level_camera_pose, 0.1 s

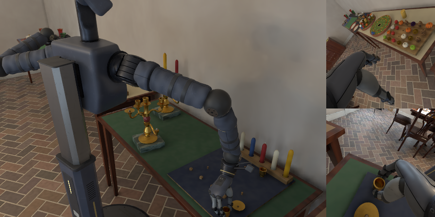R 229 848 758, 19 94 -28, -83 0 -56, 27, tips 15 24 125, 24 66 126, 7 68 126, -10 40 66, -22 39 60. L -642 466 1567, 0 100 0, 19 0 -98, 96, tips 15 12 123, 21 -106 124, 4 -106 125, -13 -107 122, -28 -104 102. Camera 889, -1 45 89, 100 3 0
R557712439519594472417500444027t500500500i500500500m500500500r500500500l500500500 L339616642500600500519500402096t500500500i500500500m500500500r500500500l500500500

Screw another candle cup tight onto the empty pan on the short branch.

R557712439520594472417500444011t501516495i498493497m499490496r500500498l501500498 L340616642
